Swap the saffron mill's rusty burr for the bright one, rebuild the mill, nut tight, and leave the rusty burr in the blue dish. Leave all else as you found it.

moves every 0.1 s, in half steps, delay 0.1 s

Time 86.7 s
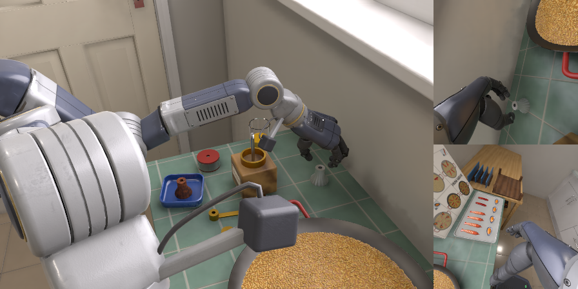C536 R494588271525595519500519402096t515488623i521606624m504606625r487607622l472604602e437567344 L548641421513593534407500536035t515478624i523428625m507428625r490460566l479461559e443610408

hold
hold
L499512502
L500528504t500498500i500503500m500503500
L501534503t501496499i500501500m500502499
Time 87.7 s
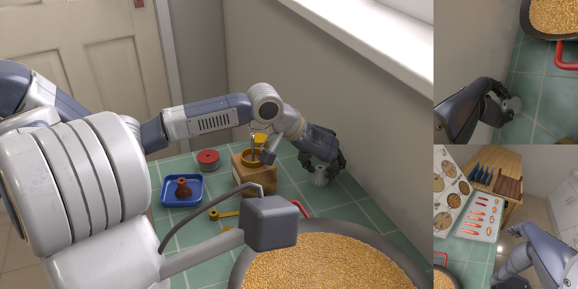C536 R494588271525595519500519402096t515488623i521606624m504606625r487607622l472604602e437567344 L548649422513593534407500537024t515471623i523432625m507432625r490460565l479461559e442611407

Lt499500502i500502501m500503501
Li500504500m500505500
Lt500495500i500505500m500506500
Lt500494500i500505500m500505500
Lt500494500i500505500m500503500
Lt500495498i500502499m500502498
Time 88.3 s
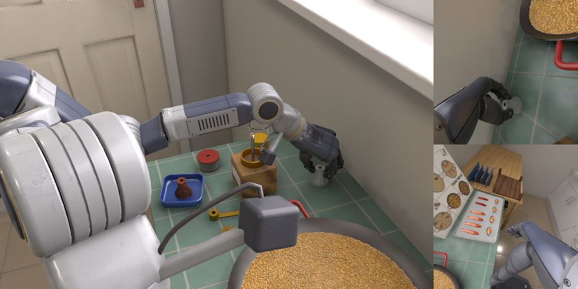C536 R494588271525595519500519402096t515488623i521606624m504606625r487607622l472604602e437567344 L548649422513593534407500537016t515468625i524437626m507438626r490460566l478461560e442611407

Lt501489496i499505498m499505497r500500497l501500498
Lt502483493i499508497m499508496
Lt502483494r500500497l501500497
Li499509497r500500497
Lr500500497l501500497
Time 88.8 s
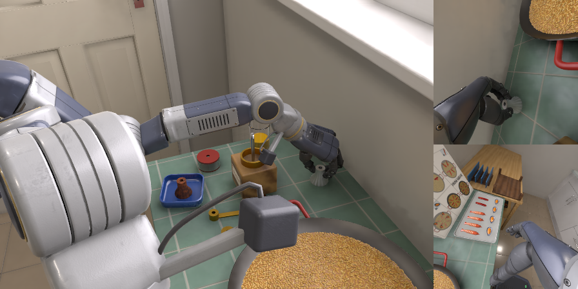C536 R494588271525595519500519402096t515488623i521606624m504606625r487607622l472604602e437567344 L548649422513593534407500537013t515466624i524437625m506439625r490460563l479461557e442611407

Lr500500497
Lr500500497l500500498
Ll500500498
Lr500499497l500500498
hold
L498496496i498509497l500499499
hold
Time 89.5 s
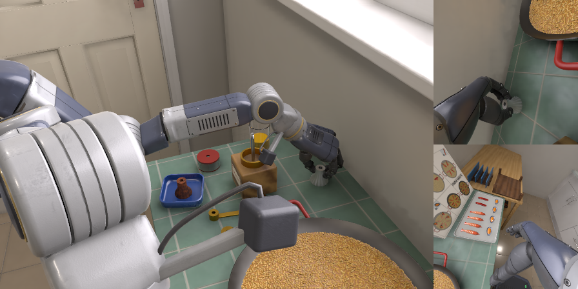C536 R494588271525595519500519402096t515488623i521606624m504606625r487607622l472604602e437567344 L548649422513593534407500537013t515466624i524437625m506440625r491459557l479461553e442611407

Lr499499499l500499499
hold
hold
L497480498r500498499l500499499
L495460497500502500500
L487434499500506500500
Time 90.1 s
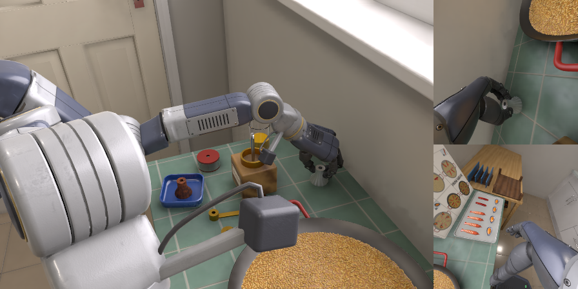C536 R494588271525595519500519402096t515488623i521606624m504606625r487607622l472604602e437567344 L548647422513593534407500537013t515466624i524437625m506440625r490458556l478459551e442611407

L472414500498508499500
L452408500497512501500e489500523
L434414499499518502500
L422420499499520502500
L416426497496520502500
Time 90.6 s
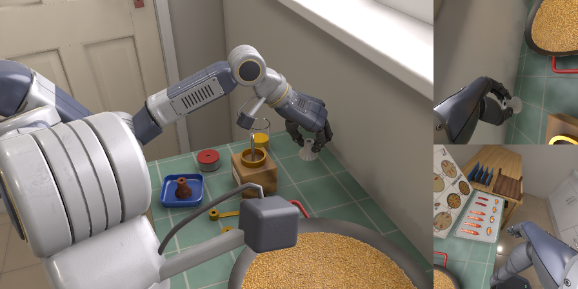C536 R494588271525595519500519402096t515488623i521606624m504606625r487607622l472604602e437567344 L537625422518593532412500547013t515466624i524437625m506440625r490457556l478458551e438612412

L413428498496522502500
L415430499498522503500
L415440499498520503500
L420456498498520503500
L446488497498514503500
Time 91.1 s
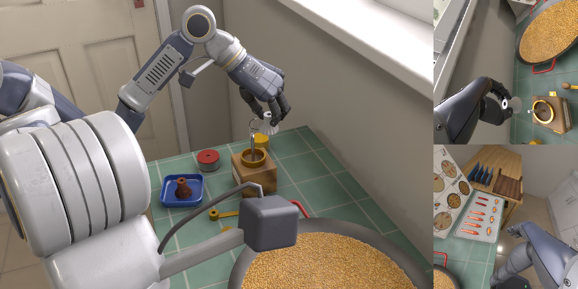C536 R494588271525595519500519402096t515488623i521606624m504606625r487607622l472604602e437567344 L514608422522594526423501563013t515466624i524437625m506440625r490457556l478458551e433613417

L476516498
L492518498
L497506498
hold
hold
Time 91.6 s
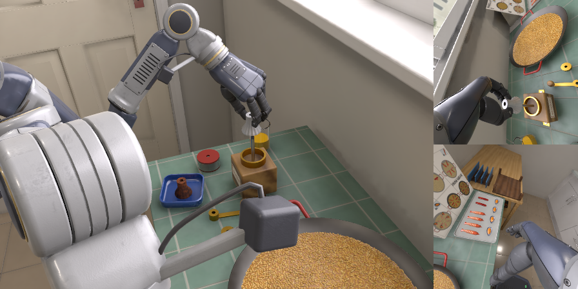C536 R494588271525595519500519402096t515488623i521606624m504606625r487607622l472604602e437567344 L509610422522594525426500567013t515466624i524437625m506440625r490457556l478458551e430615416

L496502500498500496500
L497508501498500492500
L497510501
L497508498t501484495i498510497m500506498
L498506496
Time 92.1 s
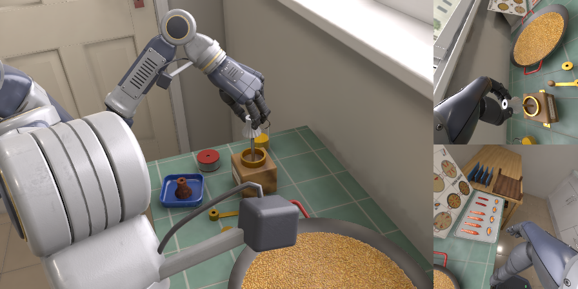C536 R494588271525595519500519402096t515488623i521606624m504606625r487607622l472604602e437567344 L509612423525594524426503567013t515466624i524437625m506440625r490457556l478458551e428617414

L499504497
L499504497
hold
hold
hold
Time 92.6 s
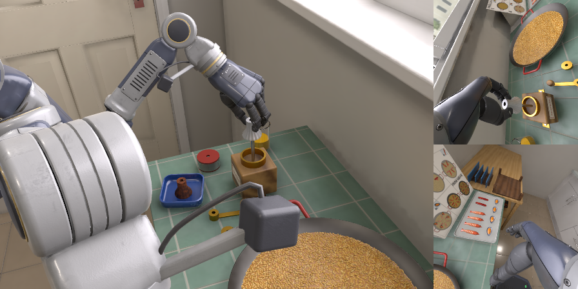C536 R494588271525595519500519402096t515488623i521606624m504606625r487607622l472604602e437567344 L509613422525594524426503567013t515466624i523437625m506439625r490457556l478458551e427618414

L499504497
L501510498
L497510498
L492506498
L496502500
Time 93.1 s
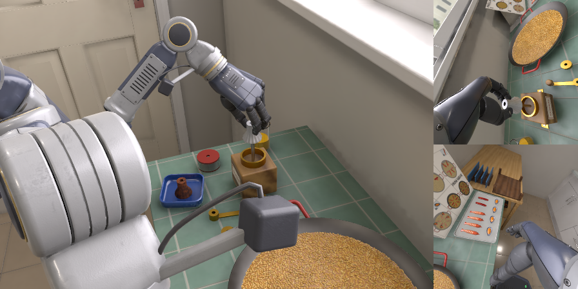C536 R494588271525595519500519402096t515488623i521606624m504606625r487607622l472604602e437567344 L509616422525594524426503567013t514466624i523437625m506439625r490457556l478458551e426619413

L500500500
L499500497
L498502496
hold
L497498498
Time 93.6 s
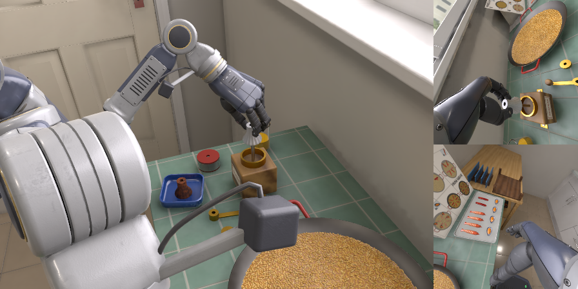C536 R494588271525595519500519402096t515488623i521606624m504606625r487607622l472604602e437567344 L509616422525594524426503567013t514466624i523437625m506439625r490457556l478458551e426619413

hold
hold
L497508498
L497522498
L497534498
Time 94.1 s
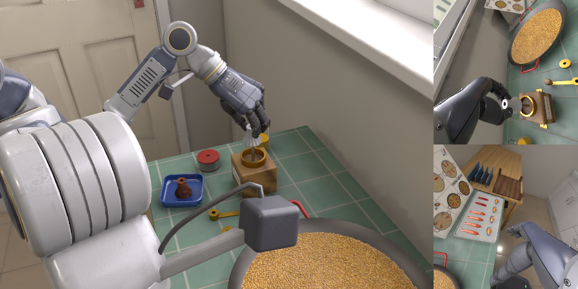C536 R494588271525595519500519402096t515488623i521606624m504606625r487607622l472604602e437567344 L509619422525594524426503567013t514466624i523437625m506439625r490457556l478458551e424620412

L497542498
L497544498
L497538498
L497528498
L497518498t502489497i499508498m500506498
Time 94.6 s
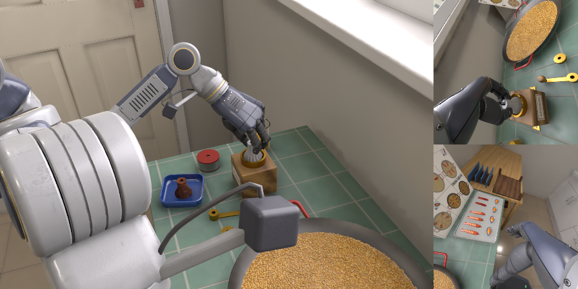C536 R494588271525595519500519402096t515488623i521606624m504606625r487607622l472604602e437567344 L509629423525594524426503567013t514466624i523437625m506439625r490457556l478458551e420623408

L497510498t501496499i500503499m500502499
Lt500501500i500499500m500499500
Lt500502500i500498500m500498500
Lt500503500i500497500m500497500
L498498496t500504500i500496500m500496500
Lt501507500i500494500m500493500r500502504l500501504
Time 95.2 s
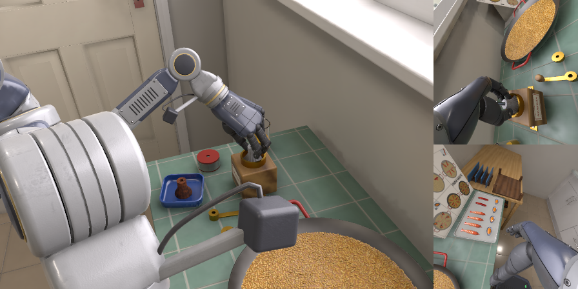C536 R494588271525595519500519402096t515488623i521606624m504606625r487607622l472604602e437567344 L509631423525594524426503567020t514469624i524434626m506436626r490457556l478458551e419624408

Lt501506500i500497500m500495500l500501503
Lr500502507l501502506
L498498499r500500504l500500503
Lr500500503l500500503
Lr500500504l500500502
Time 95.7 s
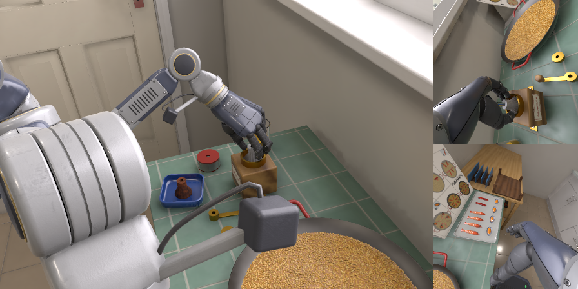C536 R494588271525595519500519402096t515488623i521606624m504606625r487607622l472604602e437567344 L509631422525594524426503567031t515476624i524430626m506430626r490459562l478460557e419624408

Lr500500504
Lr500500505
Ll501500501
L499496497t500505500i500496500m500496500r500501502
L499484497t500513500i500488500m500488500
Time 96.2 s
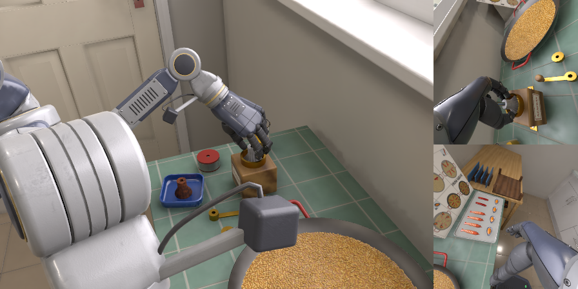C536 R494588271525595519500519402096t515488623i521606624m504606625r487607622l472604602e437567344 L509631422525594524426503567031t515476624i524430626m506430626r490459568l479460559e419624408

L497468498t500518500i500483500m500483500r500500499l500501501
L492442502500498500500r500500498
L485424510500496500500
L463430527499490502500r500500498
L442448545501486503500
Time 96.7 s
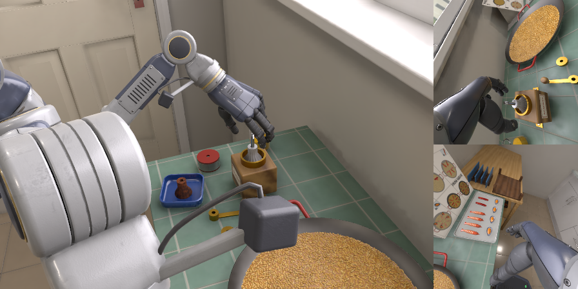C536 R494588271525595519500519402096t515488623i521606624m504606625r487607622l472604602e437567344 L507618424525594524424503565067t515494624i524412626m506412626r490460567l479461560e424620412

L427476555501484503500
L424500560501482503500
L428528556500482504500
L438550547498484503500
L455572534499486502500
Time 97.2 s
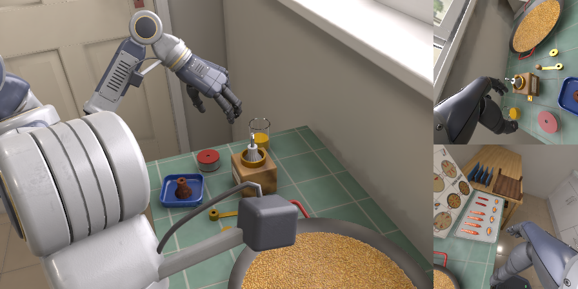C536 R494588271525595519500519402096t515488623i521606624m504606625r487607622l472604602e437567344 L488617440518595527415501552068t514495624i524412626m506412626r490460566l479461560e415624411

L472586521501488503500
L484590507501492503500
L493584500502494501500
L498564499502496501500
L499540497500498500500
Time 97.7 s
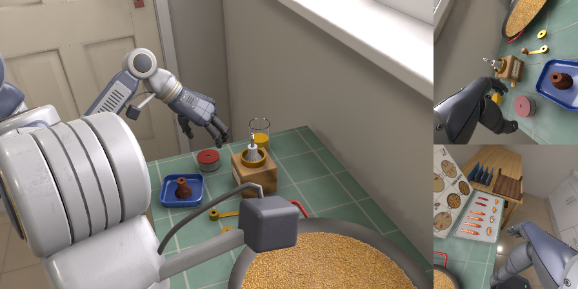C536 R494588271525595519500519402096t515488623i521606624m504606625r487607622l472604602e437567344 L482640444514595528410500544068t515495624i524412626m506412626r490460566l479461560e405629399

L499518497
hold
hold
hold
L497506498
L498518499
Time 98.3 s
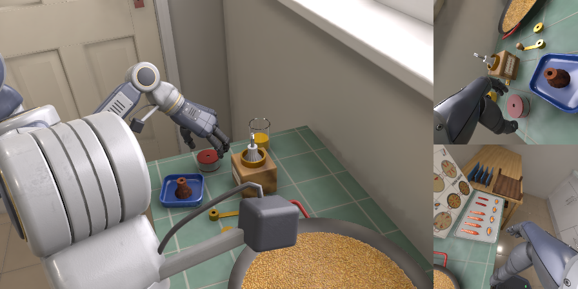C536 R494588271525595519500519402096t515488623i521606624m504606625r487607622l472604602e437567344 L482644444514595528410500544068t515495624i524412626m506412626r490460566l479461560e404629397

L498526499
L498530499t500497500i500502500m500502500
L498528499t501494500l500500499
L498520499t500498500
L498510499
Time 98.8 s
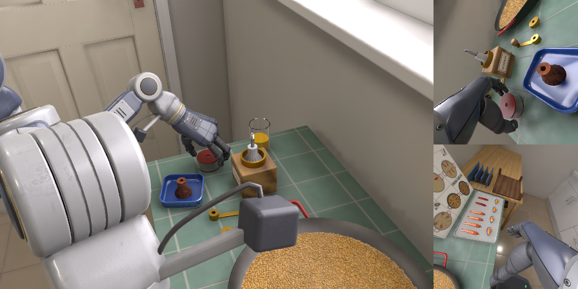C536 R494588271525595519500519402096t515488623i521606624m504606625r487607622l472604602e437567344 L482652444514595528410500544063t515491624i524414626m506414626r490460566l478461559e402630395

hold
Ll501500500
Lt500496500i500504500m500504500
Lt500495500m500505500
Lt500495500i500504500m500505500
Lt500495500i500505500m500505500
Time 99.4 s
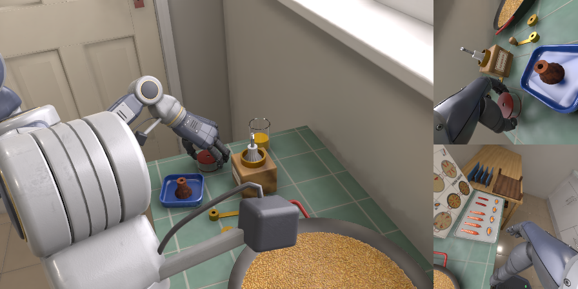C536 R494588271525595519500519402096t515488623i521606624m504606625r487607622l472604602e437567344 L482653444514595528410500544055t515488624i524418626m506419626r490460566l479461559e402630395

Lt500501500m500501500
Lt500499500i500500499m500501499
Lt501492500i500502500m500503499r500500499
Lt501484499i499505500m500507499r500500497l500500498
Lt501481497i499508499m500509498
Lt501483498r500500497l501500497
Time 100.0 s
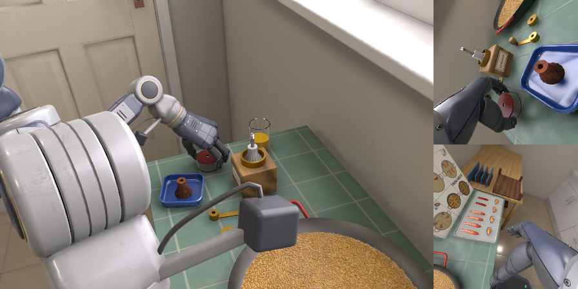C536 R494588271525595519500519402096t515488623i521606624m504606625r487607622l472604602e437567344 L482653444514595528410500544052t515486625i524419626m506420625r490460564l479461558e402630395

Lt501483497i499510499m500511498r500500497
Lr500500497l501499497
Lm500510498r500500497
L498496496
L498482496t501482497i499508499r500499497l500500498
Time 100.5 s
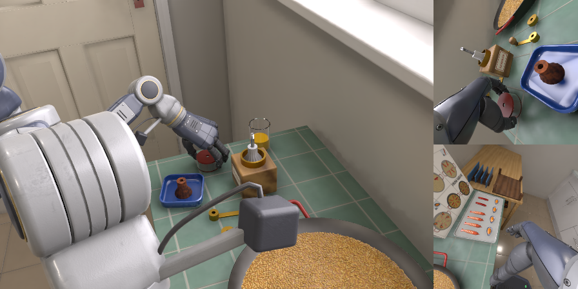C536 R494588271525595519500519402096t515488623i521606624m504606625r487607622l472604602e437567344 L482653444514595528410500544051t515487624i524420625m506421625r491460560l479460554e402630395

L499464497
L501436498500504500500
L502414497500506500500r499499499l500499499
L511400488500508500500e532484556
L523400476500512500500
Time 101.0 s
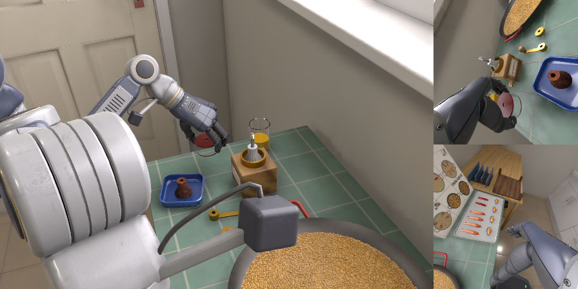C536 R494588271525595519500519402096t515488623i521606624m504606625r487607622l472604602e437567344 L484634443515595528412500548051t515487624i524420625m506421625r490459557l479459552e408628403

L537408468500514500500r500499499l500499499
L551418456500516500500
L561430447499516502500
L566440441500518500500
L570452439500518500500
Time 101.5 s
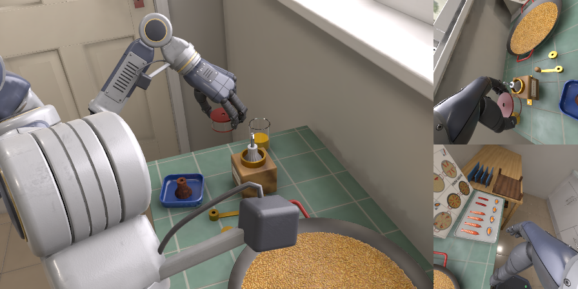C536 R494588271525595519500519402096t515488623i521606624m504606625r487607622l472604602e437567344 L499614431519595525420500560051t515487624i524420625m506421625r490458556l478458551e423619415

L568468442500516500500
L546506460501512498500
L520542482499506497500
L504550493
L498538496
